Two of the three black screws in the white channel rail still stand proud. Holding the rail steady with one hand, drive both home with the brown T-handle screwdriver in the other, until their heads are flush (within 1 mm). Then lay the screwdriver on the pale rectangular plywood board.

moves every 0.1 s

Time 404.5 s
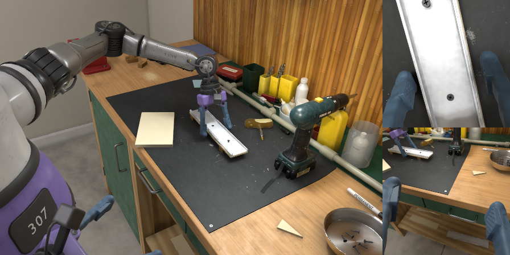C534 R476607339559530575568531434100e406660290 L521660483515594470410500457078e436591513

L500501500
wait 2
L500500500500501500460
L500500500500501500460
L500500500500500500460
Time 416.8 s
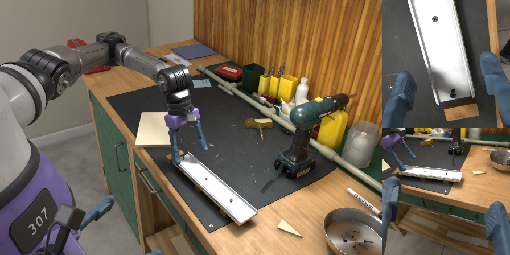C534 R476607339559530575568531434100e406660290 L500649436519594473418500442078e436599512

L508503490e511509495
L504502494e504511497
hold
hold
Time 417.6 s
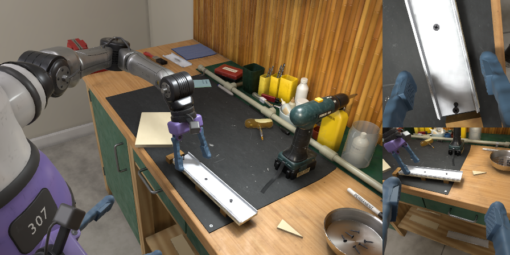C534 R476607339559530575568531434100e406660290 L501654434520594472418500443078e438602511

L500520500
L500516500
L500509500
L500504500
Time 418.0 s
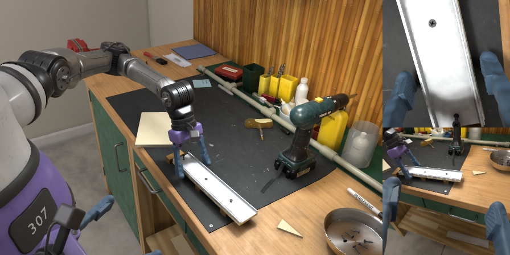C534 R476607339559530575568531434100e406660290 L501660434520594472418500442078e438606510

hold
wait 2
L499500500500500500460
L499500500500500500460
L500500500500500500460
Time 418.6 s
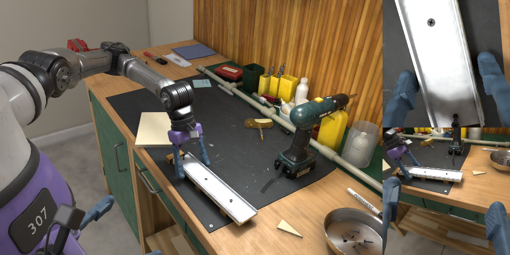C534 R476607339559530575568531434100e406660290 L501660434520594472418500442064e437606510

L501500500500500500460
L500500500500500500490
L500500500500500500490
L500500500500500500490
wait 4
L500498500
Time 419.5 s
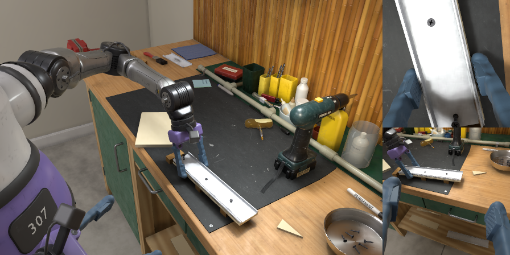C534 R476607339559530575568531434100e406660290 L501660434520594472418500443059e437606510

L499497502
L495496507e494483506
L492496510e488483508
L489497513499500500500
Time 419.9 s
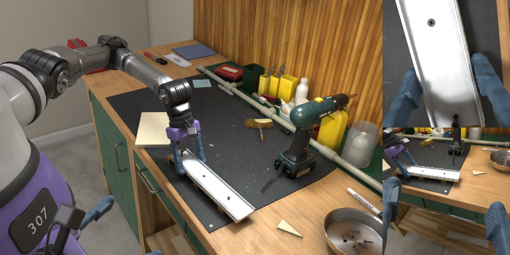C534 R476607339559530575568531434100e406660290 L499659437520594472418500443059e435601512

L488499516
L490502515
L494504510
L497504505501499500500
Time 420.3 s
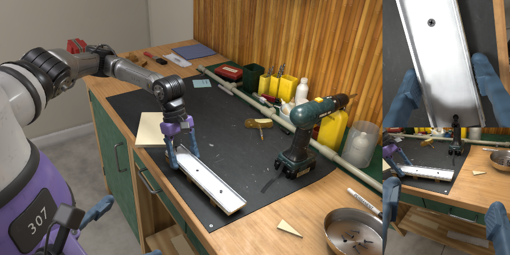C534 R476607340559530575568531434100e406660290 L495659443520594471418500442059e424609512

hold
L500501500
hold
hold
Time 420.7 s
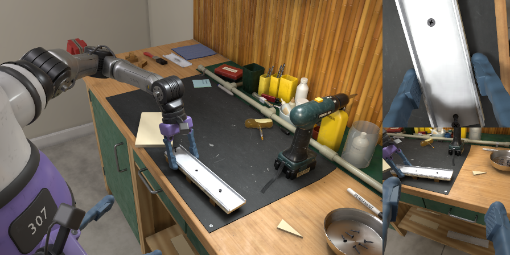C534 R476607340559530575568531434100e406660290 L495660443520594472419500442059e424610512

hold
L500500500500500500519
hold
hold
hold
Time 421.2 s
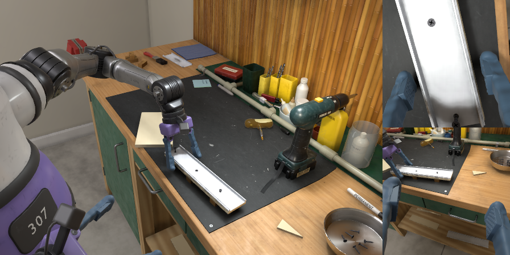C534 R476607339559530575568531434100e406660290 L495660443520594472419500442078e424610512

hold
hold
L500497500
L500491500
L501483501
